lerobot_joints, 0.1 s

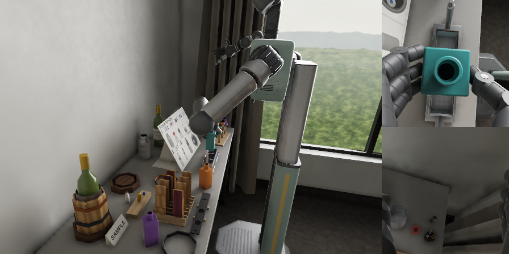R joints 103 132 -68 141 -58 2 171, 379 -525 1372, 86 -9 -50, 14 -90 41, 126, tips 0 -75 145, 23 74 147, 0 74 147, -23 74 147. L joints 43 32 -80 119 -54 -33 151, 313 -71 969, 1 -56 -83, -100 -2 0, 45, tips 0 32 145, 23 -31 147, 0 -31 147, -23 -31 147. Torso joints 915. Base. Camera 121 1274 1533, 22 -91 -36, -97 -24 3
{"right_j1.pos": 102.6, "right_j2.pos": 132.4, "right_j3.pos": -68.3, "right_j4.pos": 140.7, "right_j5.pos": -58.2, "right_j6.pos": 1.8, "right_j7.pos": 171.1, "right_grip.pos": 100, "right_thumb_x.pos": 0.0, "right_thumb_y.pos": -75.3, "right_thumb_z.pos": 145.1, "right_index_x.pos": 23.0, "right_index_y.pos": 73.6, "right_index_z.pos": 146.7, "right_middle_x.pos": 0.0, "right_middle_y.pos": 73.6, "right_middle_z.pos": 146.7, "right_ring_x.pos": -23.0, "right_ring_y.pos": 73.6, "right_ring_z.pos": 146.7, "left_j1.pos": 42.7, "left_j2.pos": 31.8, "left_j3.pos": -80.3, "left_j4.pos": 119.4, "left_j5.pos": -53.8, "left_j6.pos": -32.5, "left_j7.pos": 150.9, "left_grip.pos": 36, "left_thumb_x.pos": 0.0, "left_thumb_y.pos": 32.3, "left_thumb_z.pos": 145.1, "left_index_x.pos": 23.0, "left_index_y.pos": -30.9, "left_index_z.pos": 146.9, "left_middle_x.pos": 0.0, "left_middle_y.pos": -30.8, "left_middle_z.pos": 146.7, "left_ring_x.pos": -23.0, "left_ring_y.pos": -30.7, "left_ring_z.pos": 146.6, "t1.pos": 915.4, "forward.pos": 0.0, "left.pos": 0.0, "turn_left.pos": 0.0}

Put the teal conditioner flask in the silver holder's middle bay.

{"right_j1.pos": 102.6, "right_j2.pos": 132.4, "right_j3.pos": -68.3, "right_j4.pos": 140.8, "right_j5.pos": -58.2, "right_j6.pos": 1.8, "right_j7.pos": 171.1, "right_grip.pos": 100, "right_thumb_x.pos": 0.0, "right_thumb_y.pos": -75.3, "right_thumb_z.pos": 145.1, "right_index_x.pos": 23.0, "right_index_y.pos": 73.6, "right_index_z.pos": 146.8, "right_middle_x.pos": 0.0, "right_middle_y.pos": 73.6, "right_middle_z.pos": 146.8, "right_ring_x.pos": -23.0, "right_ring_y.pos": 73.6, "right_ring_z.pos": 146.8, "left_j1.pos": 40.3, "left_j2.pos": 31.7, "left_j3.pos": -81.3, "left_j4.pos": 116.2, "left_j5.pos": -49.8, "left_j6.pos": -31.8, "left_j7.pos": 144.2, "left_grip.pos": 24, "left_thumb_x.pos": 0.0, "left_thumb_y.pos": 21.2, "left_thumb_z.pos": 143.0, "left_index_x.pos": 23.0, "left_index_y.pos": -24.9, "left_index_z.pos": 145.9, "left_middle_x.pos": 0.0, "left_middle_y.pos": -24.9, "left_middle_z.pos": 145.7, "left_ring_x.pos": -23.0, "left_ring_y.pos": -24.8, "left_ring_z.pos": 145.6, "t1.pos": 915.5, "forward.pos": -0.1, "left.pos": -0.1, "turn_left.pos": 0.0}
